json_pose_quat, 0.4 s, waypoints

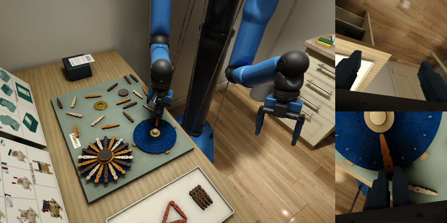R 393 47 61, 0 0 -100, 51 -86 0, 11. L 325 461 201, 29 29 -91, -4 96 29, 94. Base. Camera 873 402 693, -59 -38 -72, -61 79 8
{"right": {"position": [0.393, 0.047, 0.061], "rotation": [0.001, 0.965, 0.262, 0.000], "gripper": 0.011}, "left": {"position": [0.325, 0.461, 0.201], "rotation": [0.146, 0.001, 0.978, 0.147], "gripper": 0.094}, "base": [0.000, 0.000, 0.000]}

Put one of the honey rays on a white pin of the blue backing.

{"right": {"position": [0.392, 0.047, 0.059], "rotation": [0.000, 0.965, 0.261, 0.000], "gripper": 0.000}, "left": {"rotation": [0.148, -0.001, 0.979, 0.143]}, "base": [-0.001, 0.000, 0.000]}
